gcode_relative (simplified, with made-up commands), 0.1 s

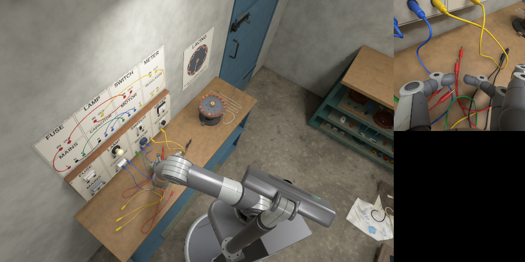R 583 263 871, 70 -25 -67, -21 -97 14, 17, tips 0 -21 158, 30 122 159, 0 19 160, -30 124 157. Base. Camera -119 443 2381, 47 -26 -85, -38 -92 7

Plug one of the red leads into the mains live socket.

G91 G1 X3.9 Y-1.0 Z-0.1 A0.0 B0.0 C-0.7 S16.7
